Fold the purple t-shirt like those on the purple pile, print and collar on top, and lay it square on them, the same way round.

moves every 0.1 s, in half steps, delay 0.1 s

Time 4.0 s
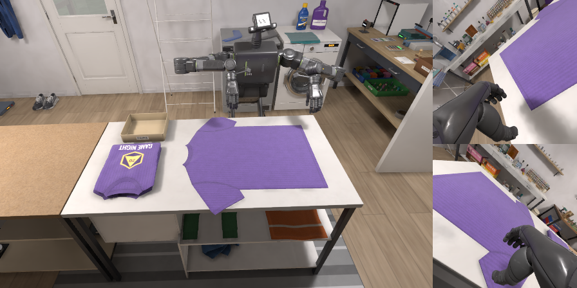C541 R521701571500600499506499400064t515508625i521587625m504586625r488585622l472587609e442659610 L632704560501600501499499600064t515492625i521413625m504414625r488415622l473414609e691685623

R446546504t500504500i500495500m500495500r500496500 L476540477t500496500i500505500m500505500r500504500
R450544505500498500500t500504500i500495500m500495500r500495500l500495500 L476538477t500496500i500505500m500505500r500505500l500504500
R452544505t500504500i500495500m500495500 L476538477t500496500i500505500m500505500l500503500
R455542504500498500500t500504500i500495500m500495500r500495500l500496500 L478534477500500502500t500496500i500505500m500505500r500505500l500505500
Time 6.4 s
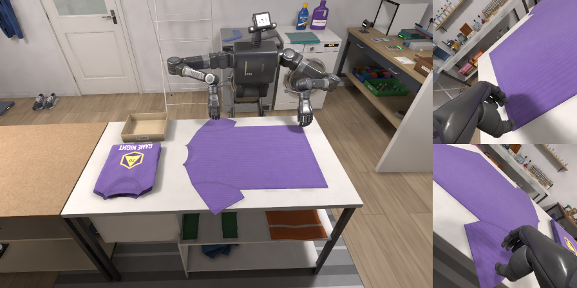C541 R496722574500600499510499400035t515522625i521572625m504572625r488573622l472575609e428669637 L621722551501600500499500600035t515478625i521428625m504428625r488427622l473425609e683695615

R500518498 L499518496498500500500
R500520498 L501520496
R500522498498500500500 L500522498
R500524498 L500524498
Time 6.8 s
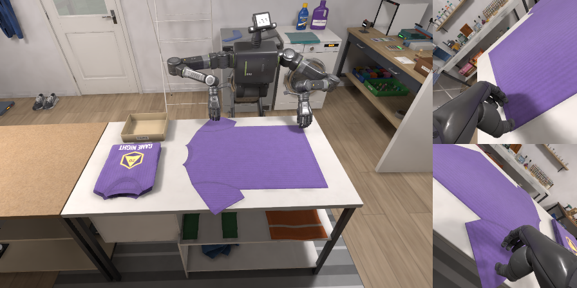C541 R496725574500600499510499400035t515522625i521572625m504572625r488573622l472575609e428670637 L621725551501600499499501600035t515478625i521428625m504428625r488427622l473425609e683697616

R498524498 L499522496498500502500e518492522
R498522498 L499522496
R501518496 L499520496
R501516496498500500500 L501516496
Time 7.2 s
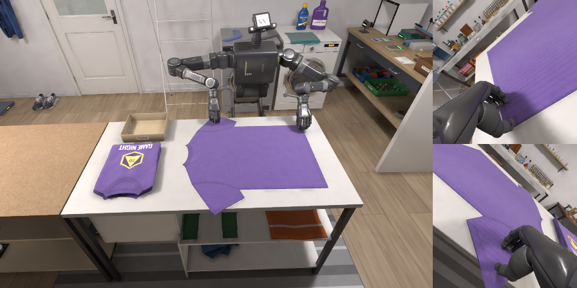C541 R496729575500600498510498400035t515522625i521572625m504572625r488573622l472575609e428671637 L620729551500600498499502600035t515478625i521428625m504428625r488427622l473425609e683697617

hold
L501510496500500500500i501499500
Lm499499500
hold
hold
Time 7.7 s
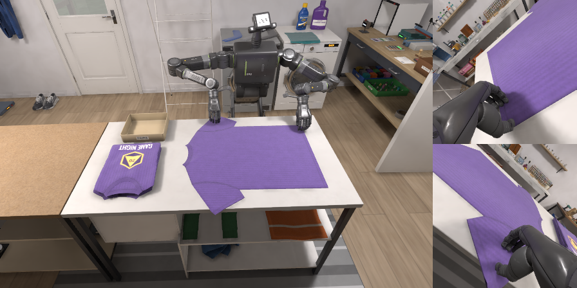C541 R497729574500600498510498401035t515522624i521572625m504572625r488573622l472575609e428671637 L620729550500600497499503600036t515479624i521428625m504428625r488427622l473425609e683698617

R498514498t501499500 L501514496
R498518498 L501518496
hold
hold
R499514496t501501500i500498500m500498500r500498500l500498500 L501514494t500498500i500502500m501502500r500502500l500502500
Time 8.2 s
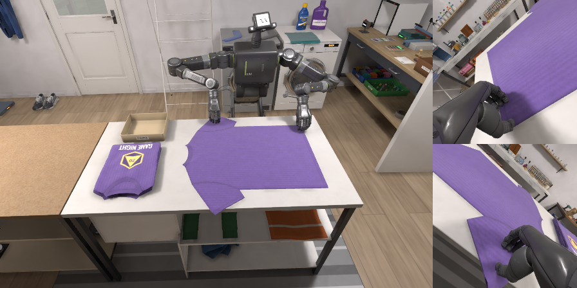C541 R496729575500600497510497401036t515522624i521572625m504572625r488573622l472575609e428671637 L620729551500600497499503600036t515479624i521428625m503428625r488427622l473425609e683698617

R499510494t501505500i500497500r500493500l500494500 L501512492t501491499i500504500r500506500l500506500
R499510494t502518496i500490498m500495499 L501512492t502479495i499510498m500505499
R499510494t503531490i500484495m500492497l500495500 L501512492t504467488i499517495m500508497r500505500l500505500
R501510494t503533487i500482494m500490497r500497500l500496500 L501510494t503470487i499518494m500510497r500504500l500504500
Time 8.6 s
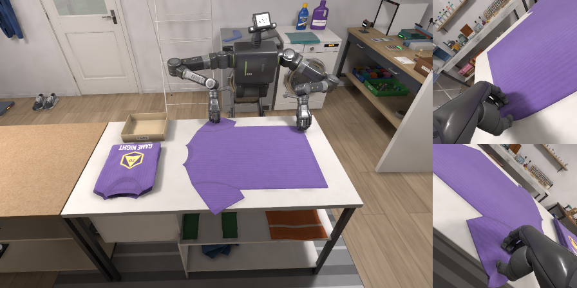C541 R496729574500600498510498401020t516532622i521565624m504568625r488567622l472569609e428671637 L620729550500600497499503600017t516465622i521434624m504432624r488432622l472430609e683698617

R501506494t502521491i500487496m500492498r500496500l500496500 L501508496t502482492i500513496m500508498r500504500l500504500
Rt502513495i500489497m500494499r500495500l500496500 L501506496t501487495r500504500l500504500
R501504494t502513494i499487496m500495499r500495500l501495500 L501508494t502486494i500513496m500506499r500504500l500504500
R500504492t501513495i499487496m500495500r500495500l501495500 L501508492t502485493i499514496m500506499r500504500l500504500
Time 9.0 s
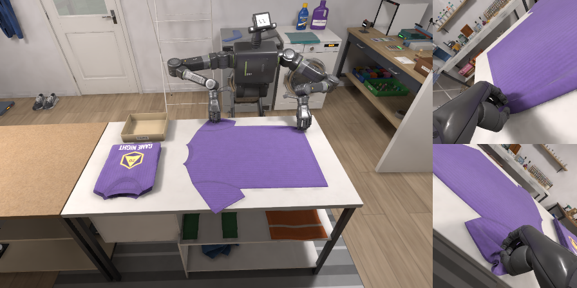C541 R497730573500600497510497401000t517547618i521560623m504559622r488562622l472564609e428671636 L620730549500600497499503600001t517454618i521439623m504438623r488437622l472435609e683698617

R500506492t501512495i499487496l500496500 L501508492i499515496m501507499
R500506492m500496500r500497500l500497500 L501508492t502483492i499516495m501507498r500503500l500503500
R500506492t501513494i499486495m500496499r500497500l500497500 L501510492t502482491i500516494m500508498r500503500l500503500
R500506492i499486495 L502510490t502480490i500517493l500503500
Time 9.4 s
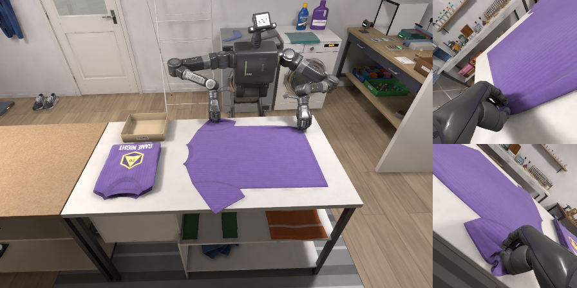C541 R497730572500600497510497401000t517546619i521559624m504556623r488557622l472559609e429671636 L620729548500600497499503600000t517455619i520440624m504440624r488441622l472439609e682698616

R500506490t502516492i499484494m500495498r500498500l500498500 Lm500508497r500502500
Rt502519491i500482494 L500510492t502479490m501508497
R500506492t503520490i500482493m501494498r500499500l500499500 L500510492t502479489i498518493r500501500l500501500
R501508492t502521489i499481493m501494498r500498500l500498500 L500510492r500501500
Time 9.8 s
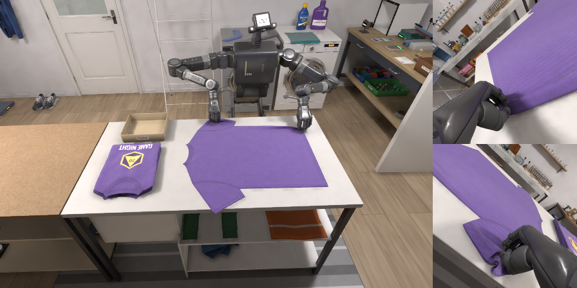C541 R497729571500600497510497401000t517547620i522558625m504555623r488555622l472557609e429671635 L620729547500600497499503600000t518454620i522440625m504441625r488444622l472442609e682698616

R501508492t502521489i497481492m501494498r500498500l500498500 L501510492t502478489i498519493m500509497r500502500l500501500
Rm500493497r500498500l500498500 Lm500509496
Rt503522488i499480492r500498500 Li500520492l500501500
Rl500499500 Lt503477488m501510496r500501500l500502500
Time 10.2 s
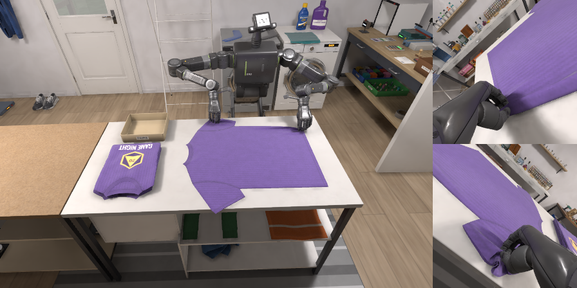C541 R497729571500600497510497401000t516547620i519558625m504555623r488553622l472554609e429671634 L620729547500600497499503600000t517454620i521440625m504441625r488446622l472443609e682698616

Li499521492
Rt502523488i498479491m501493497l500499500 Lt501476487
Rr500499500 Lr500501500
Rl500499500 Li498521491m500510495l500501500
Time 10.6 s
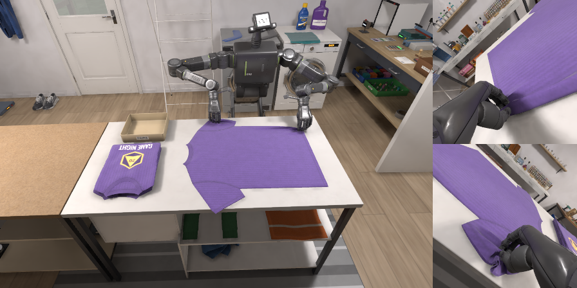C541 R497729571500600497510497401000t518548620i524557625m504553623r488552622l472554609e429671634 L620729547500600497499503600000t518455621i522440626m505442625r488446622l472445609e682698616

Rm500494498 Lr500501500
Rt501522487r500499500l500499500
Lt501475486
Rt501523487m501495498 Li494520492m500510496
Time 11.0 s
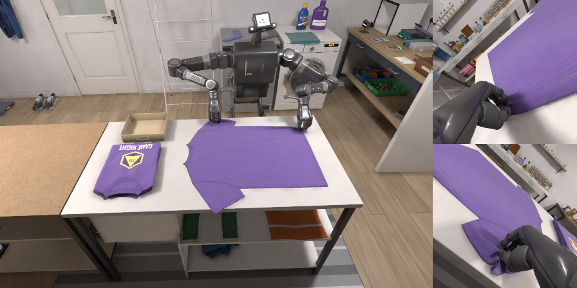C541 R497729571500600497510497401000t518548620i525557626m504550623r488550622l472552609e429671635 L621729546500600497499503600000t517454621i526442625m504443625r488447622l472446609e682698616

Ri494479491l500499500 Lr500501500
Rr500499500
Lt503474486l501501500
Ri491482492m500494497l501499500
Rr500499500 Lm501510495
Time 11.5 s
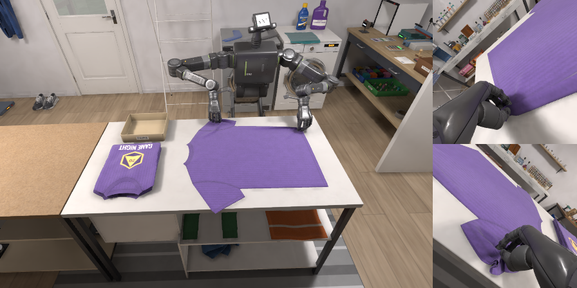C541 R497729571500600497510497401000t518551619i529554625m505551623r488549622l472551609e429671635 L620729546500600497499503600000t517454621i526442626m504443625r488448622l472446609e682698616

Rt502521488 Li494520491r500501500l500501500
Ri490484493 Lm501511495
Li496521491
Ri493481491l500499500 Lt505474486
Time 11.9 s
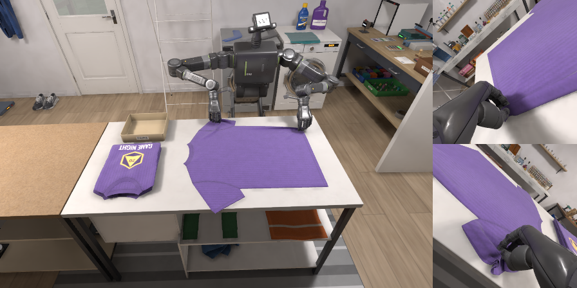C541 R497729571501600497510497401000t515552619i523556626m503551624r488549622l473551609e429671635 L620729547500600497499503600000t514454621i520441626m504443625r488449622l473447609e682698616

Ri498477490
hold
Rr500499500
hold
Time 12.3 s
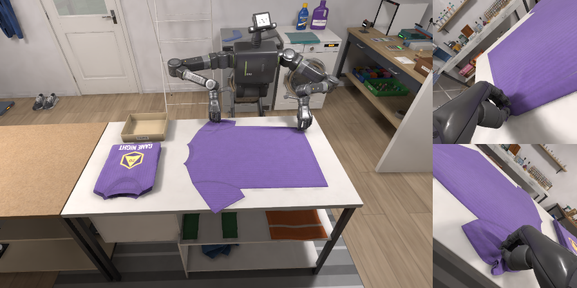C541 R497729571501600497510497401000t516553619i521559627m503552624r488548622l473550609e429671635 L621729547500600497499503600000t516454621i524443626m504443625r488449622l473447609e682698616

Ri498475489 Li495521491
hold
Lr500501500l500501500
Rt503520488m501492496 Lt504473485
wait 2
R500500492 L499508496m501512495
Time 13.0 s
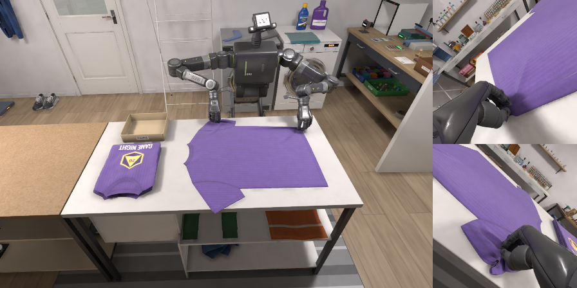C541 R497729571500600496510496401000t516552619i523558627m504551624r488548622l473550609e429671635 L620729546500600497499503600000t516454622i526444626m504443625r488450622l473448609e682698616

R499490484 L500502492504500499500
R501478474 L500496490506500499500
R500470469502500500500 L500492488508500500500
R500466467e498480510 L501488486508500501500
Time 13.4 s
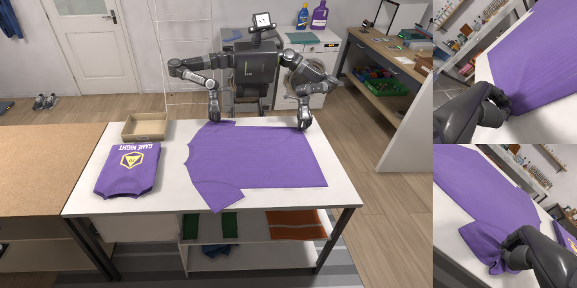C541 R497727568500600497510497401000t516552619i523558627m504551624r488548622l473550609e429671633 L620728546501600499499501600000t516454622i527444626m504443626r488450622l473448609e681698614

R498464465502502500500 L501486484508500501500
R501462464 L501486482508500500500
R500462459502502500500 L502488480510500500500
R500464455 L502488478512500500500
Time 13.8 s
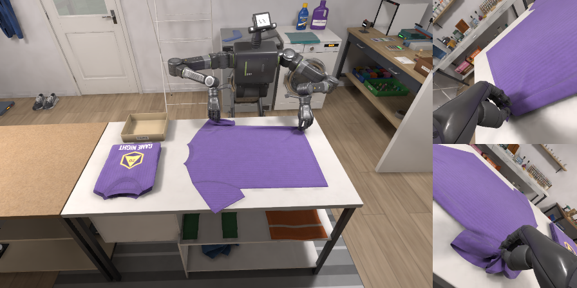C541 R496719562500600498509498400000t516552619i523558627m504551624r488548622l473550609e431668629 L620725544500600504499496600000t516454622i527444626m504444626r488450622l473448609e679696611

R501462451504502501500 L501488476512500500500
R501462449 L501488474514500501500
R502460447506502501500 L501490472516500501500
R501458443508502501500 L502490470520500502500
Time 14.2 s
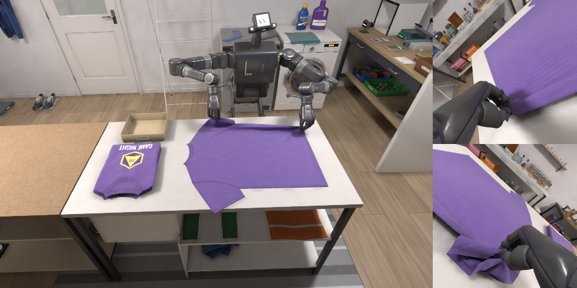C541 R496711553500600501508501400000t516552619i523558627m504551624r488548622l473550609e434665623 L620722540500599513499487599000t516454622i527444626m504444626r488450622l473448609e675694606

R501460441510502502500 L500490469520500500500
R501464439510502500500 L500492467522500500500
R501472439510504500500e516474481 L500496467520500500500
R502482437510504500500e518476479 L502500468520500502500
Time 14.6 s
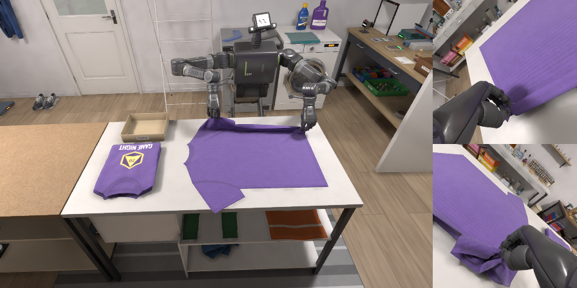C541 R496702542499600507507507400000t516552619i523558627m504551624r488548622l473550609e439661613 L620719535500596527499473596000t516454622i527444626m504444626r488450622l473448609e669691599

R502492435510504502500e521480477 L502504468520500502500
R502506435510502502500e523484476 L502506468518500499500
R503516431510504502500 L500508469518500499500
R501524431510504500500 L501510472518500501500
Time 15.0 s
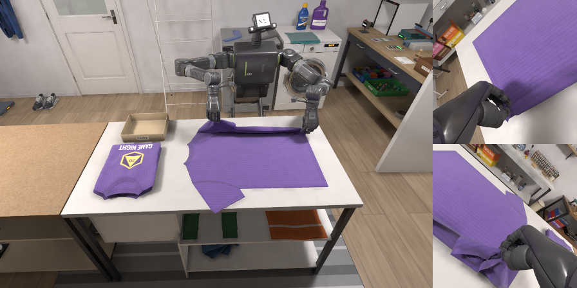C541 R496699530499599514504514401000t516552619i523558627m504551624r488548622l473550609e447658604 L621719530500591541499459591000t516454622i527444626m504444626r488450622l473448609e661688592

R501528431510504500500 L501510472516500501500
R500530435510502500500 L501510472514500501500
R501532441508502501500 L499510473512500500500
R500530445508502501500 L501510476512500500500
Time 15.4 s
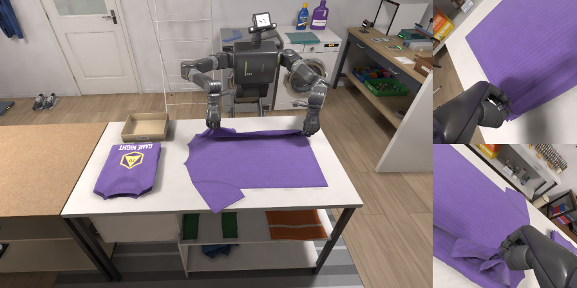C541 R497704518500598522502522402000t516552619i523558627m504551624r488548622l473550609e457660594 L621720527500586551499449586000t516454622i527444626m504444626r488450622l473448609e653685587

R499530449506500501500 L501510476510500500500
R501530453506500501500 L501510476508500500500
R498532457504500501500 L500514480508500501500
R500530459504500501500 L502512480506498501500
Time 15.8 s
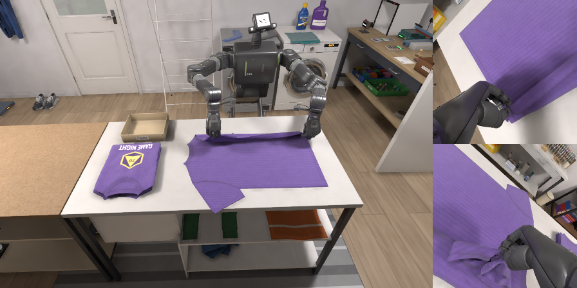C541 R496710509499596527501527404000t516552619i523558627m504551624r488548622l473550609e467663587 L621722524500582557499443582000t516454622i527444626m504444626r488450622l473448609e646683584

R499532463504500501500 L506514481506498501500
R500528467 L506512481506498501500
R495526471502502500500 L503512482
L501508484
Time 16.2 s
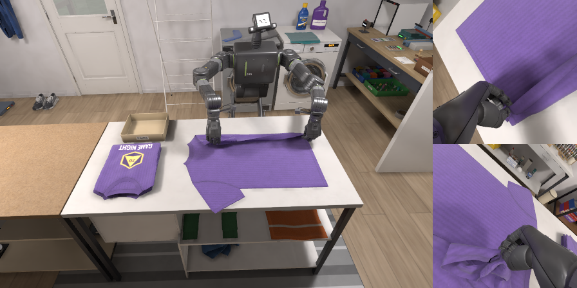C541 R496716504499596529502529404000t516552619i523558627m504551624r488548622l473550609e475666583 L621723522499579561498439579000t516454622i527444626m504444626r488450622l473448609e641681582

R497506485
R498502487
L500504488502500500500
L498504487
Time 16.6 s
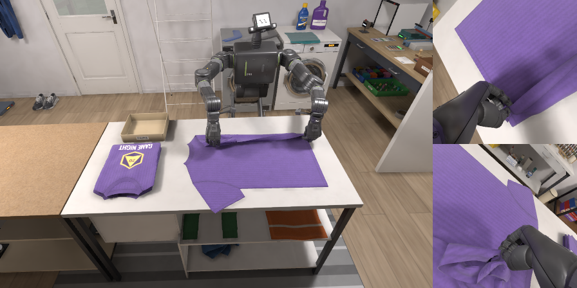C541 R496717503500596530501530404000t516552619i523558627m504551624r488548622l473550609e477667582 L621724522499579561498439579000t516454622i527444626m504444626r488450622l473448609e641681582

R502502490
R502502490 L498502487
hold
R500502488502498500500
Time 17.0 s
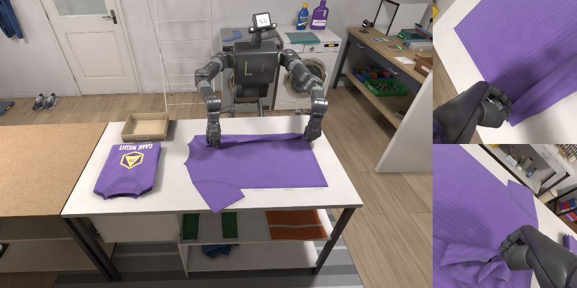C541 R496718503500596530501530404000t516552619i523558627m504551624r488548622l473550609e477667582 L621724522499579562498438579000t516454622i527444626m504444626r488450622l473448609e640681581

hold
hold
L498504487500502500500
hold
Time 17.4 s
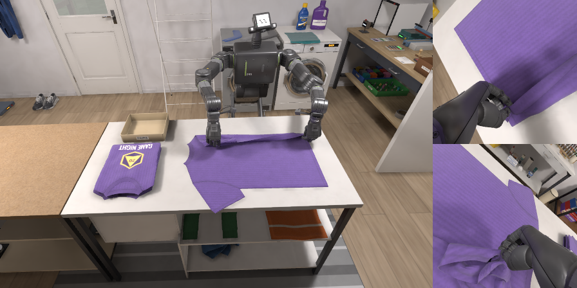C541 R496718503499595530501530405000t516552619i523558627m504551624r488548622l473550609e478667582 L621724522499579562498438579000t516454622i527444626m504444626r488450622l473448609e640681581

hold
hold
hold
R499508484498500500500 L501504486
R500514480 L499506486
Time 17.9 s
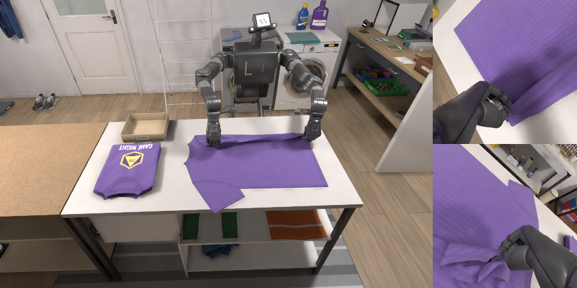C541 R496718503499595530501530405000t516552619i523558627m504551624r488548622l473550609e478667582 L621724522499579562498438579000t516454622i527444626m504444626r488450622l473448609e640681581

R499520475496500499500 L499508484
R499524471494500501500 L499510484
R498524469494502501500 L501510484
R498522469494502501500 L501510484
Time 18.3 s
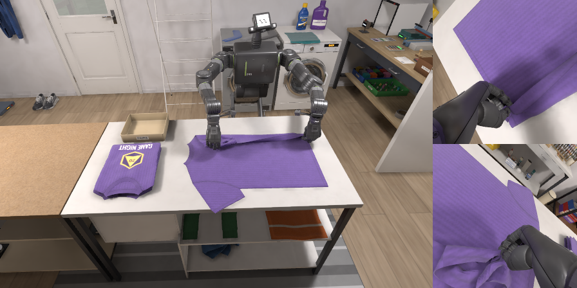C541 R496721500499596527501527404000t516552619i523558627m504551624r488548622l473550609e479669582 L621725521499579562498438579000t516454622i527444626m504444626r488450622l473448609e639681581

R495520471 L501510484
R495518473496500499500 L501508484
R498512477
hold
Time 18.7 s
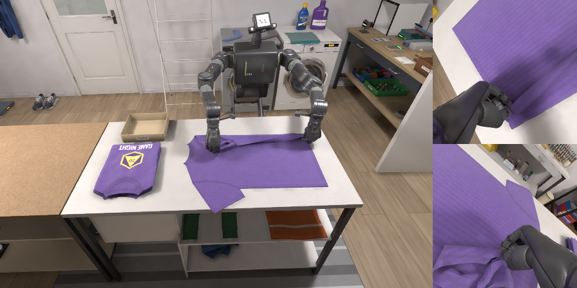C541 R496725497500597523501523403000t516552619i523558627m504551624r488548622l473550609e481672581 L621726521499579562498438579000t516454622i527444626m504444626r488450622l473448609e638681581

R499502486 L499504486
hold
hold
Rt503518490i496477490m501493497 Lt503475487i493518492m500511495
R501502486t501507497i497485494m501497499r499504500l499504500 L501502486t501487494i494512495m500506497r499497500l500497500
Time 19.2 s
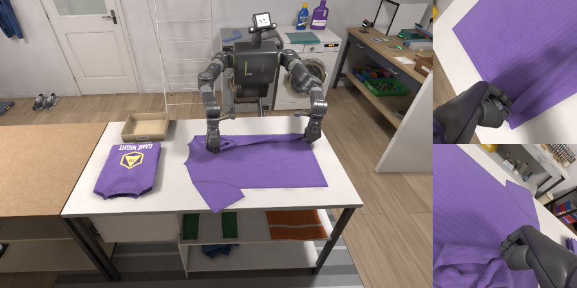C541 R496725497500597523501523403000t516552619i523558627m504551624r488548622l473550609e481672581 L621726521499579561498439579000t516454622i527444626m504444626r488450622l473448609e638681581

Rt499491503i497495497m500504500r500507500l500506500 L499502486498500502500t500503501i496504498m500501499r499493500l500495500
R501502484t499485505i497499499m500505501r500507500 L499500486t501510502i498500499m501499499r500492500l500494500
R501502484498498500500t499479505i497502498m500509501r500508500l500506500 L498500487496500501500t501513502i498497499m500497499r500493500l500494500
R503502484496498499500t498478506i498498498r500505500l500506500 L496500487496500501500t501510502i498498500m500498500r500497500l500495500
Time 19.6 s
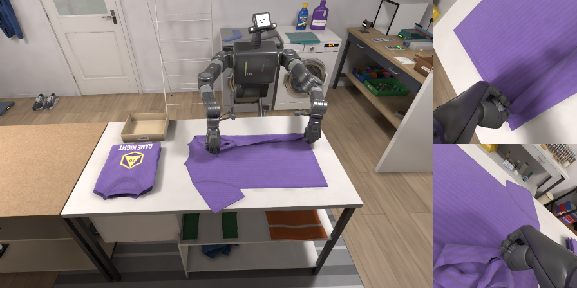C541 R496725497500597523500523403000t516551619i522560627m504552624r488554622l473555609e481672581 L621725521499580560499440580000t514458623i522443625m504443625r487444622l473444609e639681581

R501502484t499486502i499503499m500507501r500507500l500508500 L499502486494500501500t500508501i499495500m500496500r500495500l500494500
R501502484496500501500t500497500i500503500m500503500r500504500 L499502486492500500500t500503500i500497500m500497500l500495500
R501500482494500501500t500498499i501505500m500504500r500506500l500506500 L501504484490500500500t500503500i501495500m500495500r500495500l500494500
R500500480492500500500t500501500m500501500r500503500l500503500 L499502482488500500500t500501500i501498500m500497500l500497500
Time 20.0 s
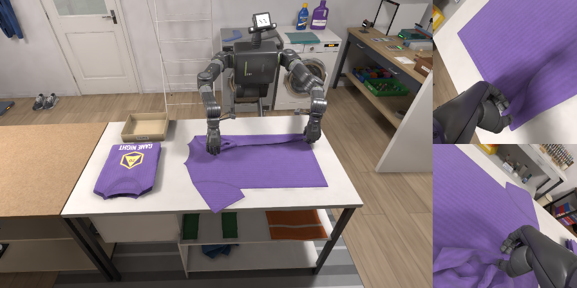C541 R496725496499598520501520402017t515530625i520561625m504562625r488562622l473564609e479672581 L621725520499583556499444583016t515469624i521438625m504438625r487438622l473436609e643683583

R499500475490500500500t500496500i500505501m500504500r500505500l500505500 L502502480484500499500t500504500i500495500m500495500r500495500l500495500
R499500473488500500500t500498500r500503500l500503500 L500502478480500500500t500502500i500498500m500498500r500498500l500498500e562510526
R499500471486500499500t500495500i500505500m500505500r500505500l500505500 L501504476478500500500t500505500i500495500m500495500r500495500l500495500
R500496469484500499500t500499500i500501500m500502500r500501500l500502500 L499500471478500500500t500503500i500498500m500498500r500498500l500498500
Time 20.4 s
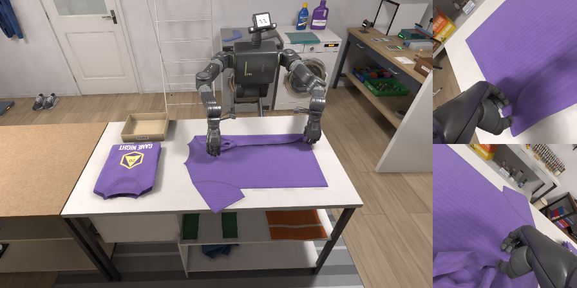C541 R496724493499599513501513401024t515528625i521566626m504566625r488567622l472568609e478672582 L621725518500588547498453588023t515472624i521434625m504434625r487433622l473431609e647684584

R500492469484500499500t500496500i500504500m500504500r500504500l500504500 L500498467478500500500t500505500i500496500m500496500r500496500l500496500
R500486469484500499500t500498500i500502500m500502500r500502500l500502500 L501490462475500501500t500502500m500498500r500498500l500498500
R500476467484500499500t500496500i500504500m500503500r500504500l500503500 L502484460475500501500t500503500i500497500m500497500r500497500l500497500
R500470467484500499500t500498500i500501500r500501500 L502476456476500499500i500498500m500498500r500498500l500498500
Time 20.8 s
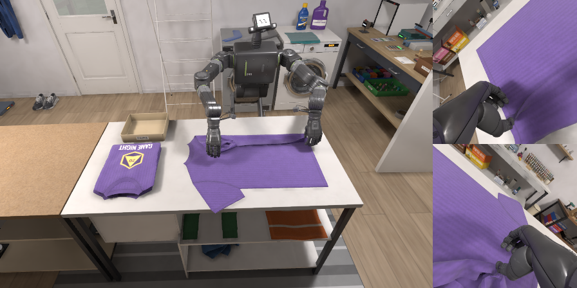C541 R496722489500600502501502400031t515524624i521570626m504570625r487570622l472572609e475672583 L621724512500595532498468595031t515476624i521430625m504430625r487429622l472428609e651686586

R498466467486500499500t500498500i500502500m500502500r500502500l500502500 L500472455476500499500t500502500i500498500m500498500l500498500
R498466469486500499500 L500472457476500499500
R499468471488500500500 L501472462478500500500
R499470473488500500500 L501472464480500500500
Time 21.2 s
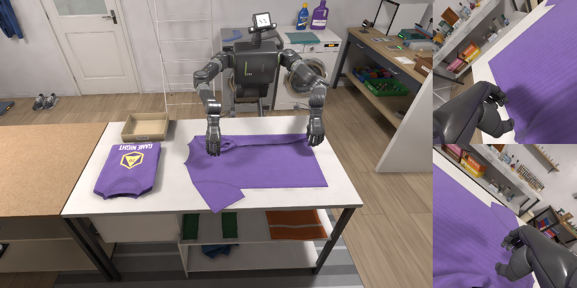C541 R496715484500600491501491400035t515522624i521572626m504572625r487573622l472574609e474670583 L621718504500599515498485599035t515478624i521428625m504428625r487428622l472425609e652685587

R501468476490500500500 L500470465482500501500
R501468476490500500500 L500470467484500499500
R500470478492500500500 L502470470484500499500
R500474480494500501500 L501472474486500499500
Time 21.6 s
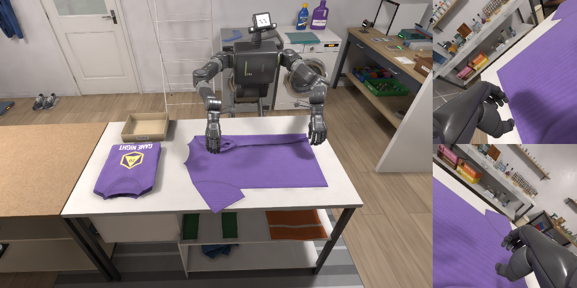C541 R497708481500599483501483401036t515522624i521572626m504572625r487573622l472575609e474668583 L621712498501600502498498600036t515478624i521428625m504428625r487428622l472425609e652684586

R499476482494500499500 L502476478488500500500
R499480484496498499500 L500480480490502500500
R497488485 L501490484494500501500
R498496487500500500500
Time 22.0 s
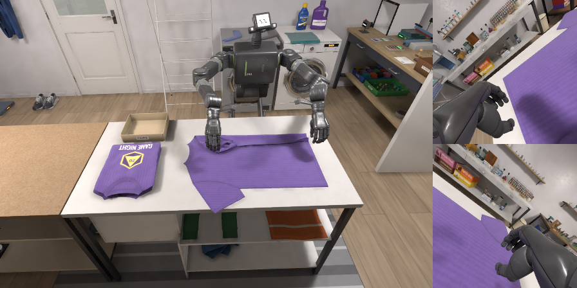C541 R497703480500598479501479402036t515522624i521572626m504572625r487573622l472575609e474666584 L621706494501600492499508600036t515478624i521428625m504428625r487428622l472425609e653683586

R500502488
hold
hold
hold
